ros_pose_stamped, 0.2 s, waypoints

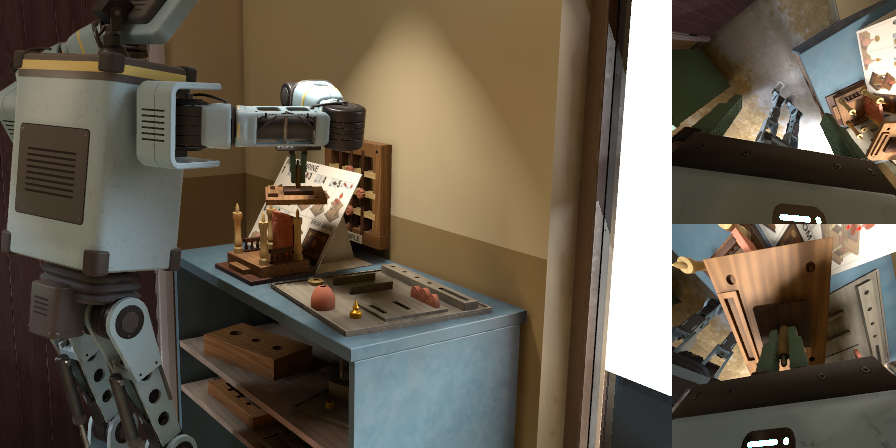R 428 -203 262, -1 0 -100, 73 -68 0, 13. L 335 293 420, 0 0 -100, 46 -89 0, 110. Base. Camera -1262 -1600 610, 78 59 -21, 60 -80 0
right_pose: {position: {x: 0.4285, y: -0.2029, z: 0.2623}, orientation: {x: 0.916, y: 0.401, z: -0.003, w: 0.001}}
right_gripper: {position: 0.0127}
left_pose: {position: {x: 0.3353, y: 0.2931, z: 0.4202}, orientation: {x: 0.971, y: 0.237, z: 0.000, w: 0.002}}
left_gripper: {position: 0.1100}
base: {forward: 0.0000, left: 0.0000, turn_left: 0.000}

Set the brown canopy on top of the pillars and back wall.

right_pose: {position: {x: 0.4306, y: -0.1677, z: 0.2672}, orientation: {x: 0.880, y: 0.476, z: -0.001, w: -0.002}}
right_gripper: {position: 0.0002}
left_pose: {position: {x: 0.3349, y: 0.2939, z: 0.4203}, orientation: {x: 0.971, y: 0.237, z: 0.000, w: 0.002}}
base: {forward: 0.0001, left: 0.0002, turn_left: 0.000}
